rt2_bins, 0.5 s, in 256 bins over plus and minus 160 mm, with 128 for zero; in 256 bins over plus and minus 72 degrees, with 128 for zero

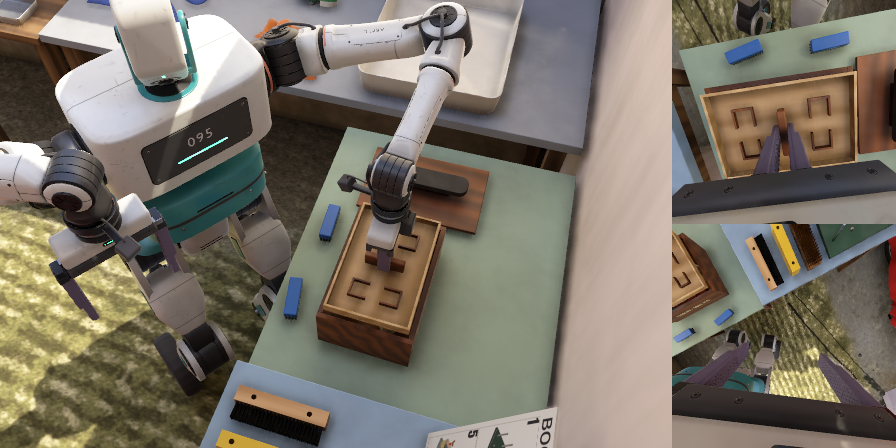R 300 -221 337, 0 0 -100, 0 -100 0, 128. L 414 206 139, 0 0 -100, -56 83 0, 13. Base. Camera 890 -256 1190, -47 34 -81, 60 80 -2

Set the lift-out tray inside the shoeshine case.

0 128 128 128 128 128 128 0 128 128 120 128 128 128 255 128 128 128
